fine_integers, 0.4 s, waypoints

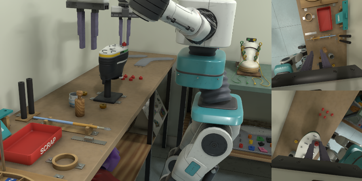R 409 -79 236, 0 0 -100, -94 -33 0, 20. L 396 363 296, 0 0 -100, 100 0 0, 30. Base. Camera -19 1282 485, 24 -91 -32, -96 -27 4
40919,-7866,23597,25597,-18186,-6,1980,39606,36257,29645,22254,22148,-41,2997,0,0,0

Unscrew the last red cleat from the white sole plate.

40918,-7865,23597,30404,-7833,6,0,39624,36278,29623,22253,22148,-43,2996,6,3,1
